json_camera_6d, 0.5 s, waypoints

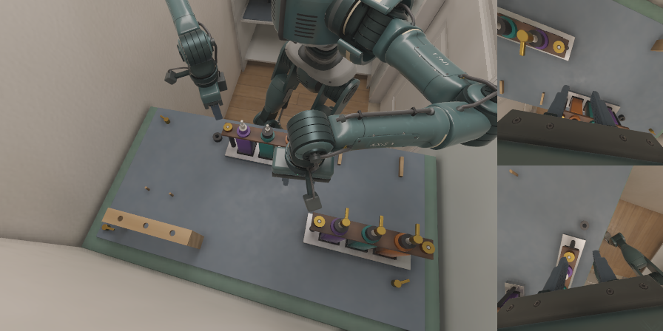R -93 -166 710, 9 40 91, -25 -88 41, 47. L 112 37 561, 9 39 91, -98 -10 15, 41. Base. Camera 783, -9 -39 -91
{"right": {"position": [-0.093, -0.166, 0.710], "rotation": [-0.964, 0.264, -0.018, -0.248, -0.877, 0.411], "gripper": 0.047}, "left": {"position": [0.112, 0.037, 0.561], "rotation": [-0.152, 0.914, -0.377, -0.984, -0.104, 0.146], "gripper": 0.041}, "base": [0.000, 0.000, 0.000]}

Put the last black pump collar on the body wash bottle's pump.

{"right": {"position": [-0.119, -0.132, 0.824], "rotation": [-0.994, 0.088, 0.067, -0.055, -0.915, 0.400], "gripper": 0.047}, "left": {"position": [0.112, 0.037, 0.562], "rotation": [-0.153, 0.913, -0.377, -0.984, -0.104, 0.147], "gripper": 0.041}, "base": [0.000, 0.000, 0.000]}
